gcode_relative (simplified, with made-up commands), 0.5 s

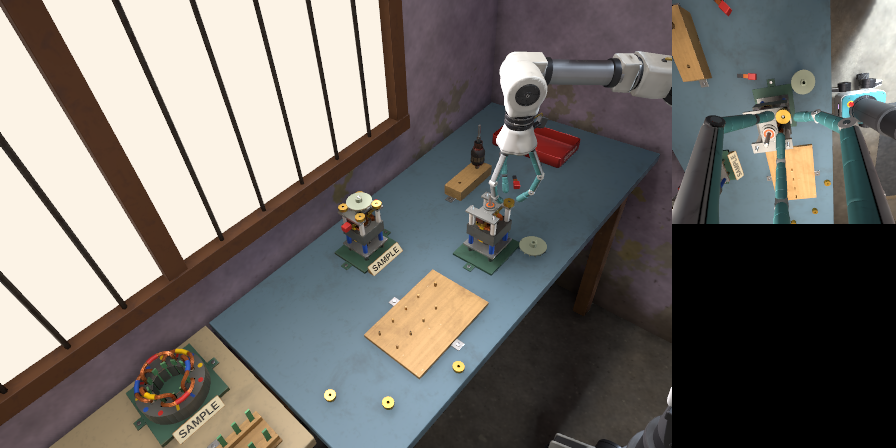R 521 -242 191, 1 0 -100, -78 63 0, 34, tips 0 -23 199, 19 13 199, -23 7 199. Base. Camera 81 602 1004, 59 -43 -68, -69 -71 -15

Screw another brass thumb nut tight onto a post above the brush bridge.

G91 G1 X-34.3 Y103.6 Z-16.1 A0.0 B0.0 C0.0 S37.8
M100 (index) -1.8 -1.7 -0.3
M100 (middle) 4.9 1.5 -0.6
